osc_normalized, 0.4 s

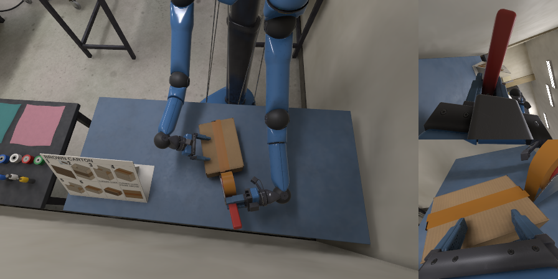R 551 131 123, -38 76 -53, 89 45 0, 94. L 731 337 167, 60 -80 0, -41 -31 85, 26. Base. Camera 782 330 1067, -28 -21 -94, -47 88 -6

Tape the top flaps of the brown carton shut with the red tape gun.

[0.000, 0.000, 0.000, 0.000, 0.000, 0.000, -1.00, -0.014, -0.006, 0.010, 0.014, -0.021, 0.008, 0.99, 0.000, 0.000, 0.000]
